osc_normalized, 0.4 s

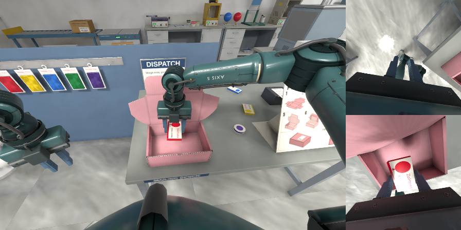R 443 -50 941, -2 -1 -100, -13 -99 1, 54. L 333 300 952, -1 0 -100, 42 -91 -1, 28. Base. Head -6 42. Camera 112 -9 1316, 74 -8 -67, -11 -99 0

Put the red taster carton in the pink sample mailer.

[0.087, 0.181, -0.069, -0.005, -0.004, 0.160, 0.17, 0.000, 0.000, 0.000, 0.000, 0.000, 0.000, 0.50, 0.000, 0.000, 0.000, 0.000, 0.000]
